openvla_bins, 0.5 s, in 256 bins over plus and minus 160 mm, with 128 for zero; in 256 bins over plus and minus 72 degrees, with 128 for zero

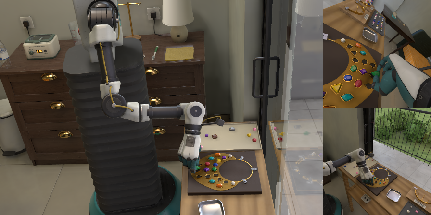R 128 235 1561, 10 83 55, -30 55 -78, 7, tips 18 31 107, 18 62 108, 6 44 65, -10 41 58, -22 41 52. Base. Camera 1086, -10 -83 -54

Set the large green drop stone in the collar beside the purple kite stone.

129 132 131 128 129 128 0 128 128 128 128 128 128 128 128 128 128 128 128 128 128 128 128 128 128
